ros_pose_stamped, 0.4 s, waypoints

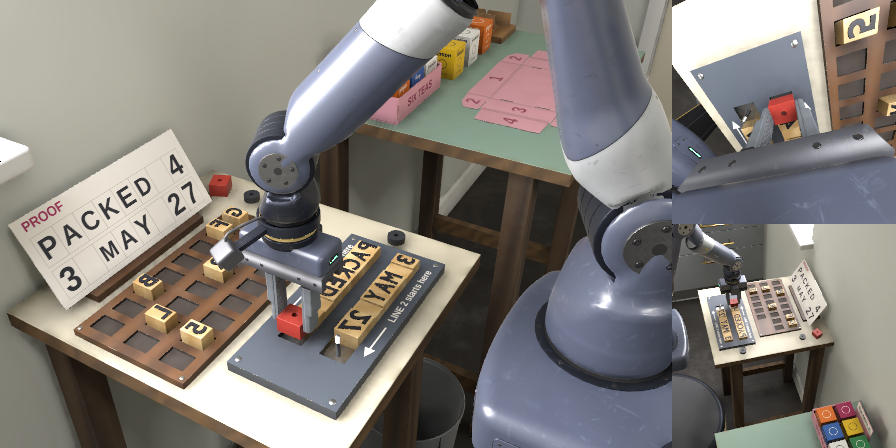R 397 148 44, 0 0 -100, 100 -1 0, 33. Base. Camera 37 655 607, 42 -71 -57, -86 -50 -1
pose: {position: {x: 0.3967, y: 0.1481, z: 0.0444}, orientation: {x: 0.709, y: 0.705, z: -0.002, w: 0.002}}
gripper: {position: 0.0335}
base: {forward: 0.0000, left: 0.0000, turn_left: 0.000}

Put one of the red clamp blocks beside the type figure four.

pose: {position: {x: 0.3989, y: 0.1475, z: 0.0352}, orientation: {x: 0.709, y: 0.705, z: -0.001, w: 0.002}}
gripper: {position: 0.0250}
base: {forward: 0.0000, left: 0.0001, turn_left: 0.000}
